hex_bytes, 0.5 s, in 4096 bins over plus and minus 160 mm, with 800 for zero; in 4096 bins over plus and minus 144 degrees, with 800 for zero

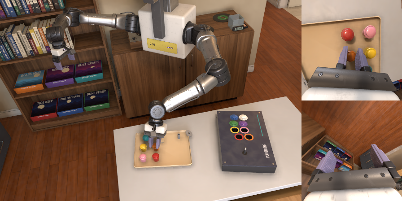R -546 770 1232, 1 100 -2, -43 -2 -90, 94. L -76 987 798, -13 90 -42, -96 0 29, 24. Base. Camera 1860, -6 66 75, 100 10 0

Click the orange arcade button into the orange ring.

80080080080080080000086374F6C58098007EFDF2800800800
